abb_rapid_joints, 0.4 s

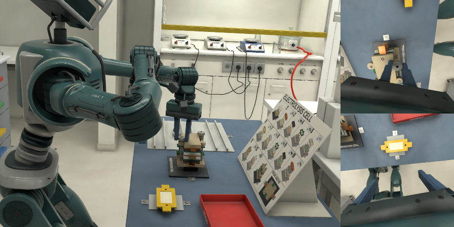R joints 94 61 -69 143 112 -103 86, 255 -201 217, -1 0 -100, 0 -100 0, 110. L joints 80 15 -78 97 -98 101 143, 419 6 123, -1 1 -100, -89 45 1, 25. Torso joints 375. Base. Camera 128 -1344 619, 17 94 -29, 99 -16 5
T_ROB_R: MoveAbsJ [94.3,60.5,-68.5,143.4,112.4,-103.2,85.9], vmax, fine, tool0;
T_ROB_R: g_MoveTo 110.0;
T_ROB_L: MoveAbsJ [79.8,15.3,-78.0,97.0,-98.2,100.8,143.4], vmax, fine, tool0;
T_ROB_L: g_MoveTo 25.2;
Set_torso [374.9];
Set_base [0.0,0.0,0.0];

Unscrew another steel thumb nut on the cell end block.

T_ROB_R: MoveAbsJ [94.2,60.6,-68.6,143.3,112.3,-103.2,85.8], vmax, fine, tool0;
T_ROB_L: MoveAbsJ [78.9,14.7,-76.9,96.3,-99.3,101.4,167.6], vmax, fine, tool0;
T_ROB_L: g_MoveTo 0.0;
